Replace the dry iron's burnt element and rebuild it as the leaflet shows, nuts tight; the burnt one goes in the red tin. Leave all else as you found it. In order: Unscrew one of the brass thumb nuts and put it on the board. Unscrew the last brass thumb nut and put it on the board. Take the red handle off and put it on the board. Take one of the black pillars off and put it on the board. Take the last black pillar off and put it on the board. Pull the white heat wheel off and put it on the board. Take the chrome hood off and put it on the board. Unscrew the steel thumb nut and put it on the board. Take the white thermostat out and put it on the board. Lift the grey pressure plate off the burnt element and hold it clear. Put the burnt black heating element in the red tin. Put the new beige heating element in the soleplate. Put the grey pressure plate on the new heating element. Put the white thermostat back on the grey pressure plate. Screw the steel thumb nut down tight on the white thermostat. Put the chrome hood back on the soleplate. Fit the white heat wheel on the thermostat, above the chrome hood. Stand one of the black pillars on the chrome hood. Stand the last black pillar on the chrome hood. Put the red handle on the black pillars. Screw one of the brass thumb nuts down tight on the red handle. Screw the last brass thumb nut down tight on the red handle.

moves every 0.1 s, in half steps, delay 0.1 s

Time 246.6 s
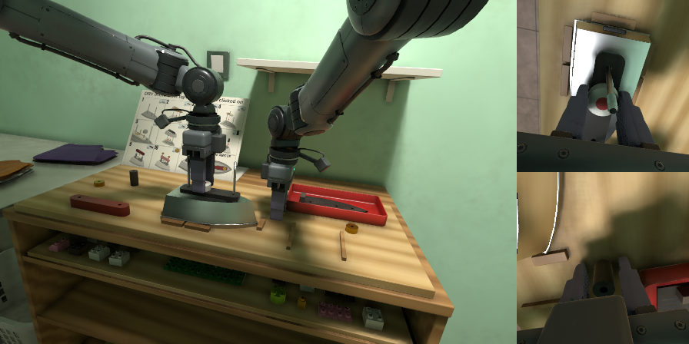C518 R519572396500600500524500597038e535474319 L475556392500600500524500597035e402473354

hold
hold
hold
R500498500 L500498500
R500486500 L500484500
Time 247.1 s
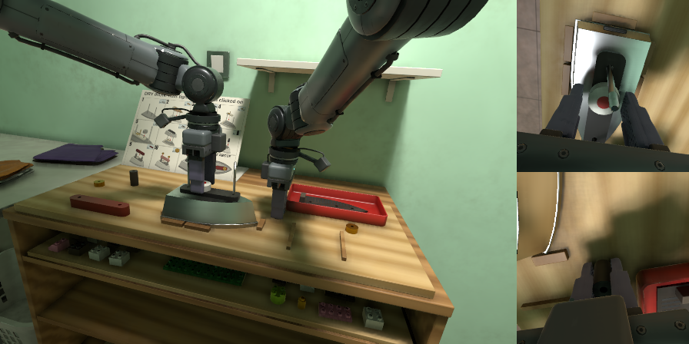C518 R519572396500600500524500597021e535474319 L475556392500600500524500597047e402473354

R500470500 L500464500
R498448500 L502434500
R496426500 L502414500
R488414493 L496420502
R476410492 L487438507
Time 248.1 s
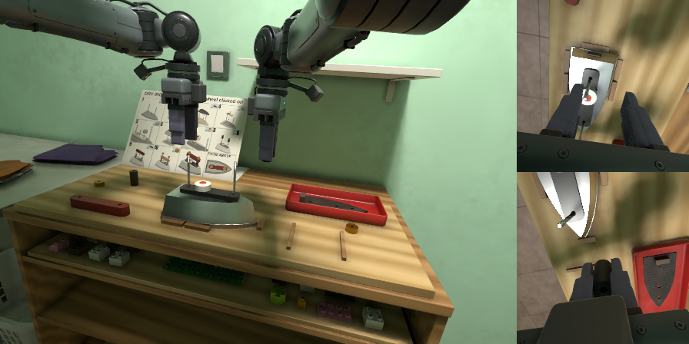C518 R508534392500600501524499597021e524475305 L461533402501600500524500597047e410475335

R426474477 L416532558
R441488480 L420540556
R463496487 L422544556
R482500495 L422546556
R494502500 L420546554
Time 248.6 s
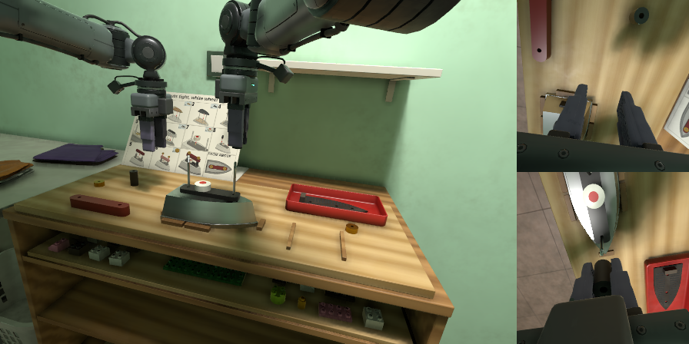C518 R493529387500600501524499597021e522475303 L438543418500600500524500597038e401475344

L422544552
L428542549
L445532538
L464520525
L485510511
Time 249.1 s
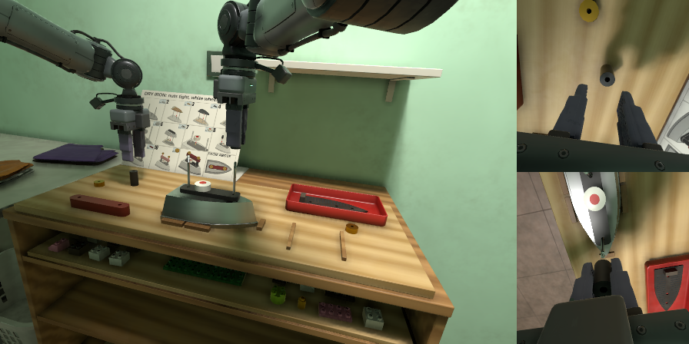C518 R493529388500600500524500597021e521475303 L420554431500600500524500597038e389471357

L496504502
L500500500
hold
R500502500
R500516500
R500532500
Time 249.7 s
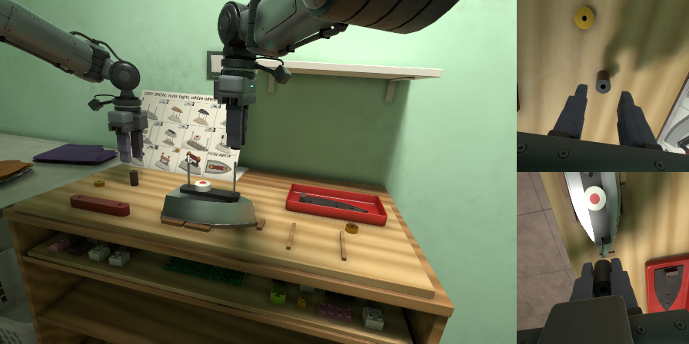C518 R493530387500600500524500597021e521475303 L418555431500600500524500597038e387471358

R500534502
R502528502
R500520500
R500514498
hold
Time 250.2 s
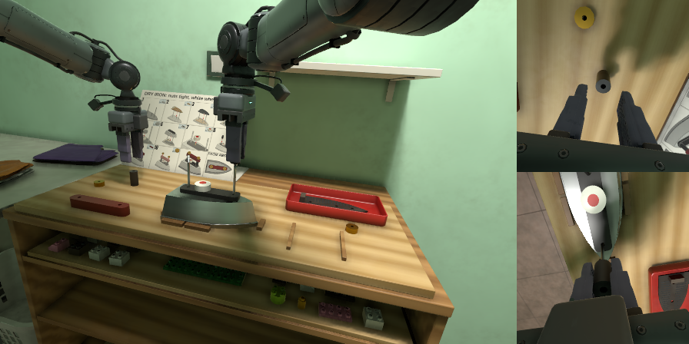C518 R493537388500600500524500597021e525475305 L419555431500600500524500597038e388471358

hold
hold
R500514500 L502510500
R500530500 L502526500
R500544500 L502546500
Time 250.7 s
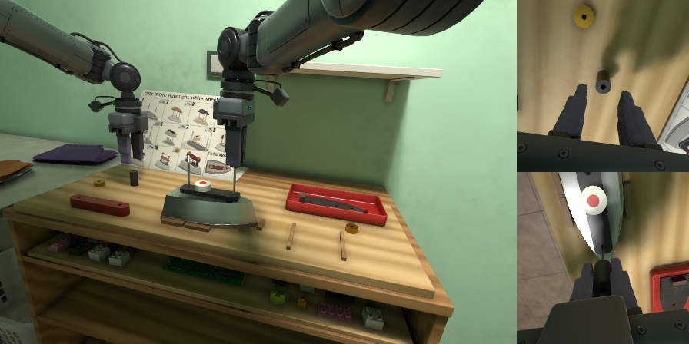C518 R493540388500600500524500597021e526475305 L419556431500600500524500597038e387471358

R500552500 L500560500
R500554500 L500558500
R500548500 L500546500500498500500
R500534500 L500530500
R500520500 L500518500
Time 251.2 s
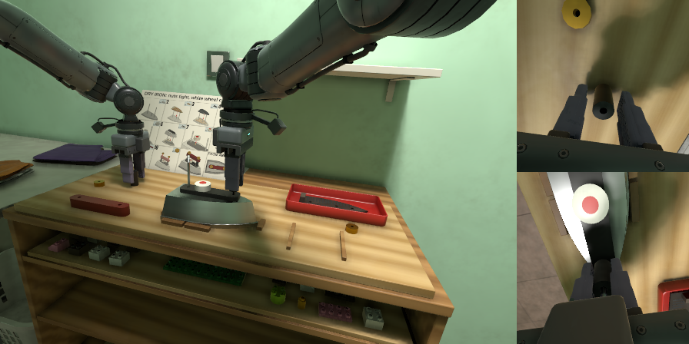C518 R493553388500600500524500597021e530475310 L419570431500600500523500597038e388469364

R500510500
hold
hold
R500500500500500500512 L498500500500500500462
hold
L500500500
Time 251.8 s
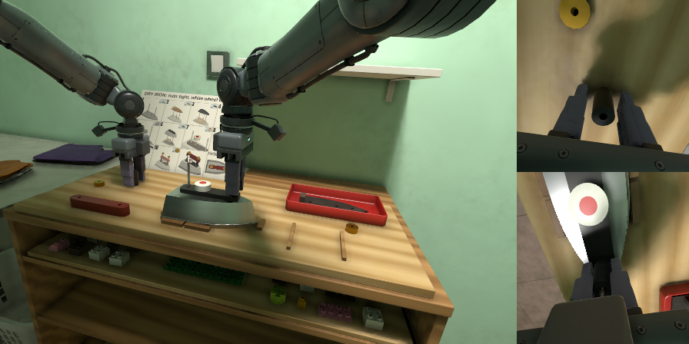C518 R493555388500600500524500597021e531475311 L419572431500600500523500597038e388469365

hold
hold
hold
hold
hold
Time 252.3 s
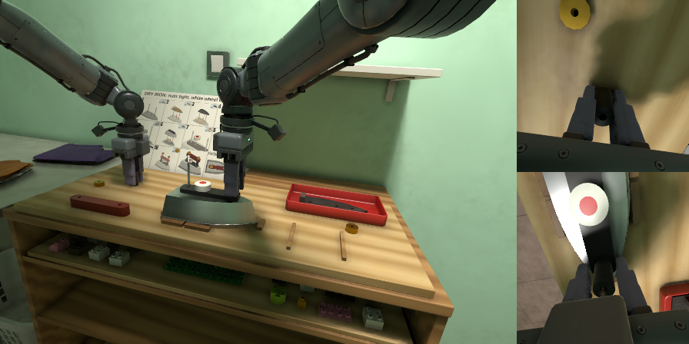C518 R493555388500600500524500597033e531475311 L419572431500600500523500597021e388469365

R500498500 L500498500
R500484500 L500486500
R498464500 L500468500
R498436500 L502446496
R500416500 L509430493e503512464
R506418498 L528428480
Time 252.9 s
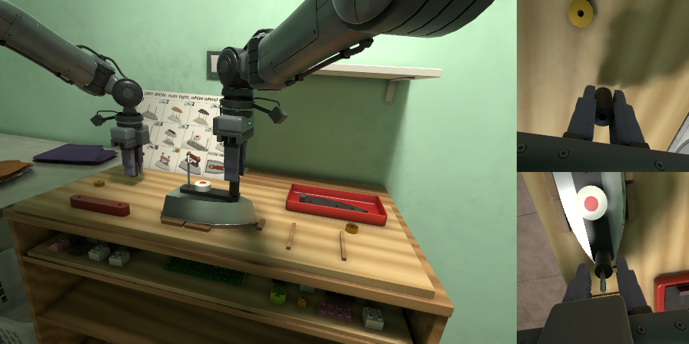C518 R493544388500600501524499597033e529475308 L419562431500600500523500597021e386470362

R516434499498500500509 L547432463
R542458499 L559440454
R564484497 L566448449
R585508496 L572450447
R596526497 L572452447
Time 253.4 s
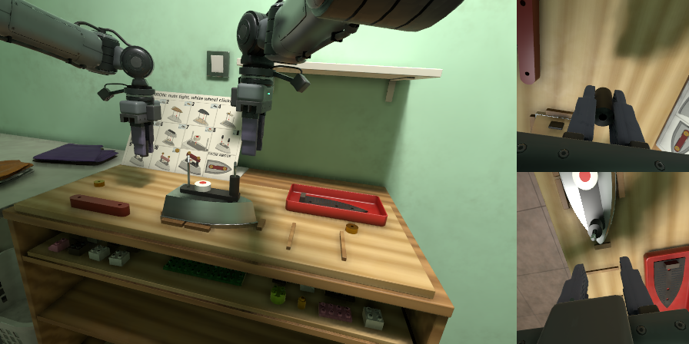C518 R504533387499600500524500597042e521475301 L433545420500600500523500597021e395474348

R599534495 L570452447
R597538495 L570452447
R597540495 L572456447
R598538499 L572462445
R596538497 L572472445
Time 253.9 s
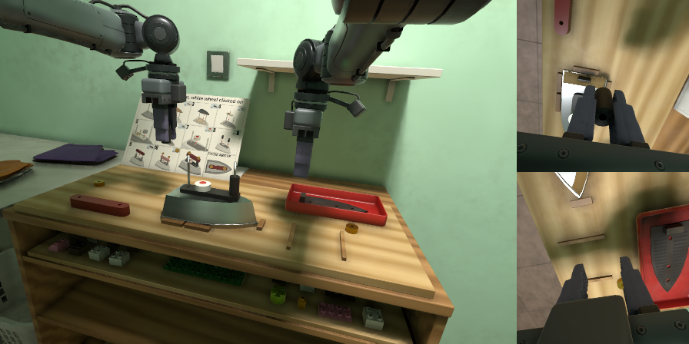C518 R531542386499600500524501597042e524475299 L453532405500600500523500597021e410475335

R597540495 L570484447
R594538497 L553494460
R588536498 L532498474
R566528499 L515500489
R542516497 L504500496
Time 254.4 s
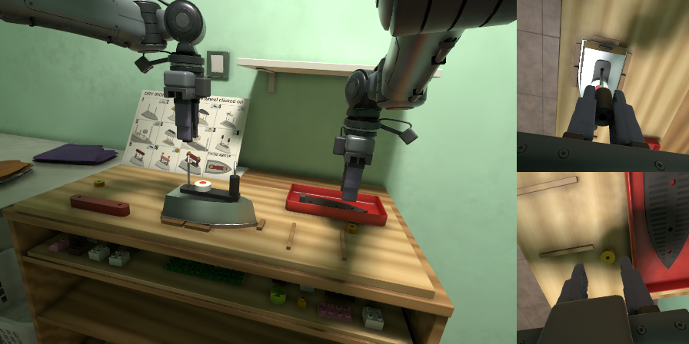C518 R556553385499600500524501597042e534474304 L467529394500600500523500597021e412474331

R518508499
hold
R500500500
hold
L500504500
L502518500
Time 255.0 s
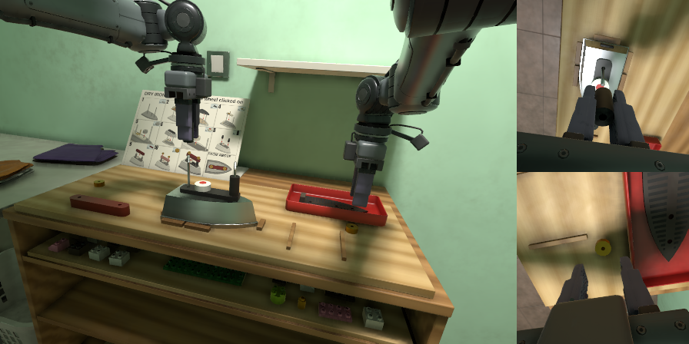C518 R560555385500600500524500597042e537474305 L467529394500600500523500597021e412474331

L502534500
L500534502500502500500
L500528502
L500520500500500500500
L500514500
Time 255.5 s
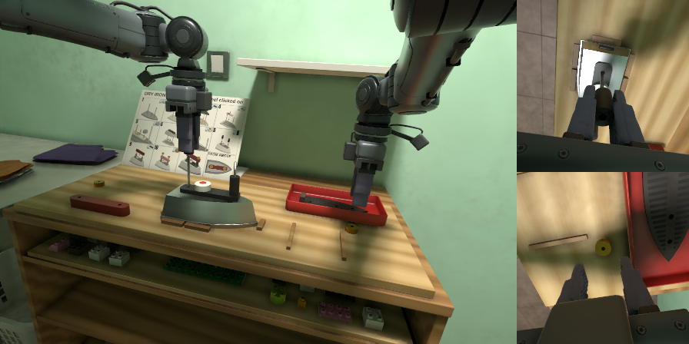C518 R560555385500600500524500597042e537474305 L467536394500600500524500597021e406475337

hold
hold
hold
L500514500
L500530500
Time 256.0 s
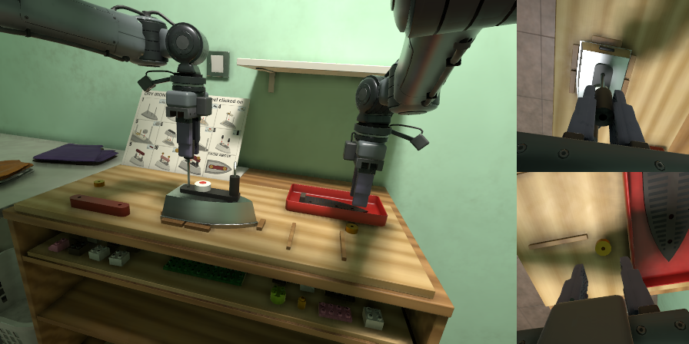C518 R560555385500600500524500597042e537474305 L467538394500600500524500597021e405475338

L500542500
L502550500
L502554500
L502550500
L500536500
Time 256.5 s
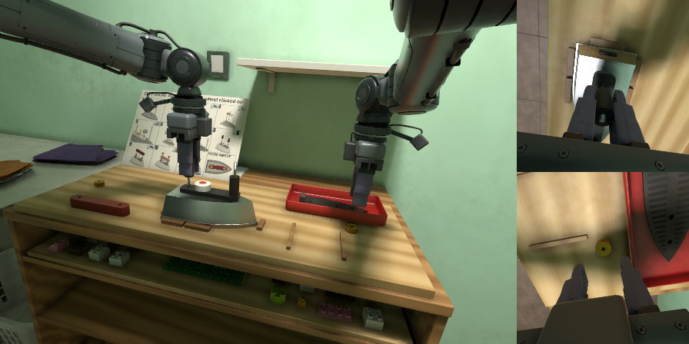C518 R560555385500600500524500597042e537474305 L467551394499600500524500597021e397474350

L500520500500500500512
L500508500500500500500
hold
hold
hold
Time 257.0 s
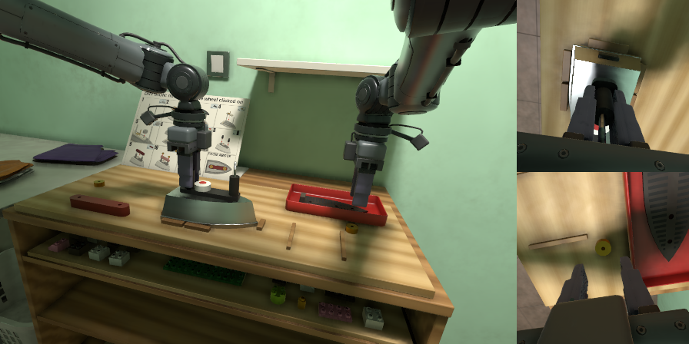C518 R560555385500600500524500597042e537474305 L467555394500600500524500597023e397474352

hold
L500498500
L500484500
L502466500
L502440498
L500418498
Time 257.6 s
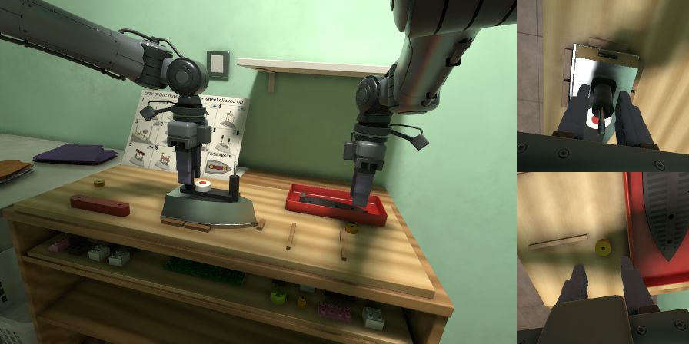C518 R560555385500600500524500597042e537474305 L467550394500600500524500597033e399474347

L496418500500500500500
L488432499500500500509
L466456498
L442480496
L420508496
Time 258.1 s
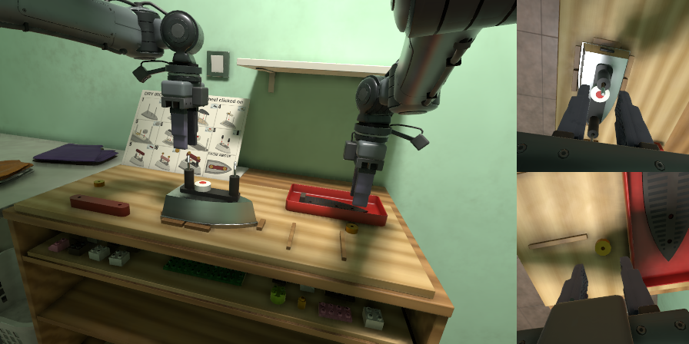C518 R560555385500600500524500597042e537474305 L464533394501600500524500597033e408475332

L410528495
L408542495
L410548495
L412550496
L414550494
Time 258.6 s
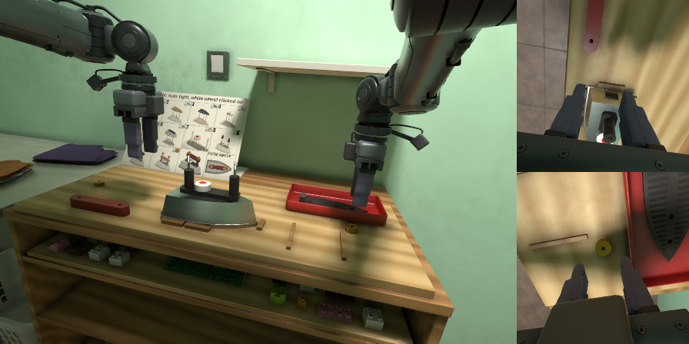C518 R560555385500600500524500597042e537474305 L438542393500600500524500597042e388472327

L416550494
L420548496
L440536496
L462522497
L484510499
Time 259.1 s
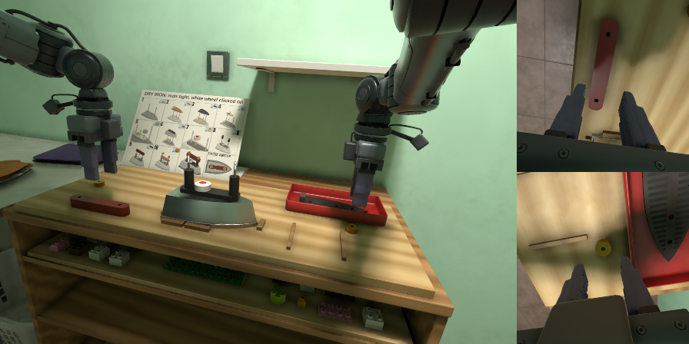C518 R560555385500600500524500597042e537474305 L418553391500600500524500597042e370467330

hold
hold
R500520500 L502522500
R500544500e518496503 L502546500
R502568500e525494512 L500568500
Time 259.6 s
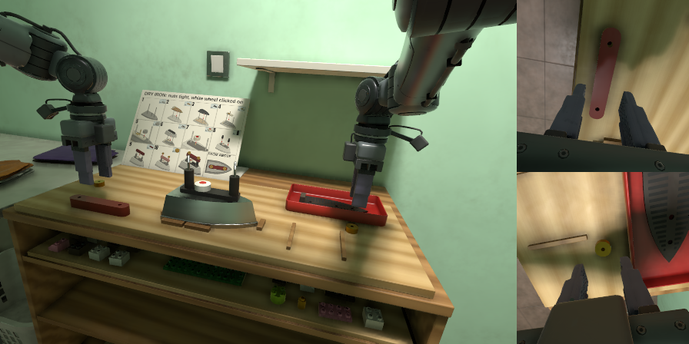C518 R560556385500600500524500597042e538474305 L417556391500600500524500597042e368466331

R500578502e526494522 L498580500500498500500
R502560500502500498500 L498560502
R500532500502500498460 L500532500502500500460
R498514498500500500460 L500514498502500500460
R498504500500500500460 L500504500500500500460
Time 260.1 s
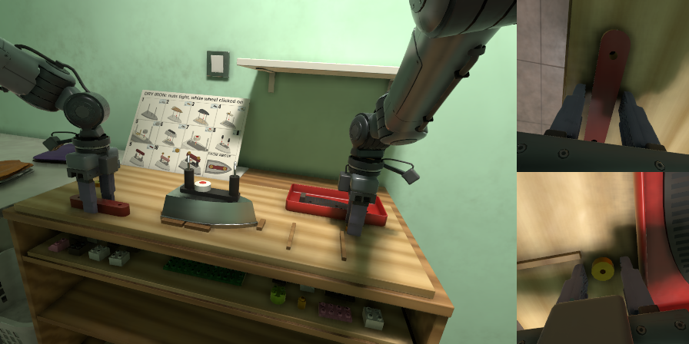C518 R560572385500600500524500597042e543473309 L416572391500600500523500597042e369467337

hold
L500498500500500500471
R500500500500500500466
hold
hold
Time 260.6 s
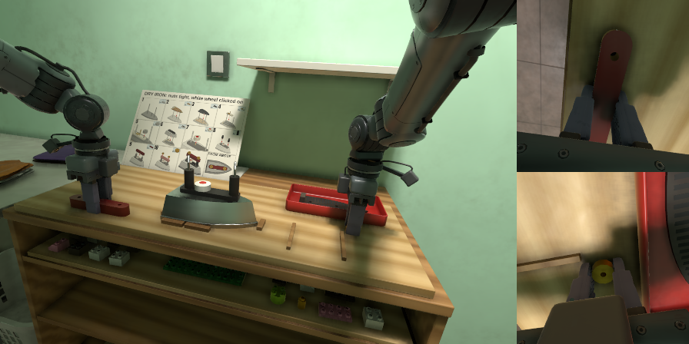C518 R560573385500600500524500597026e543473310 L416573391500600500523500597025e369467337

R500496500 L500498500
R500484500 L500484500
R500468500 L502464500
R498448500500494500500 L506438500
R498432498500486500500 L514418499
R494434496498460500500 L532412500
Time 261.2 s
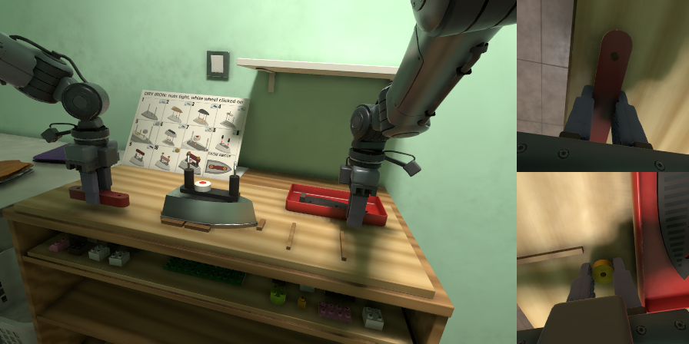C518 R560566385501600501522499598026e542473306 L417565391500600500523500597025e367466335

R490444493498430500500 L550414500
R491456491500408500500 L564418499
R489466489500398502500e524494500 L572424499
R485470489498394502500e528494506 L582436500498502500500
R483470491498392500500e535490509 L590450501
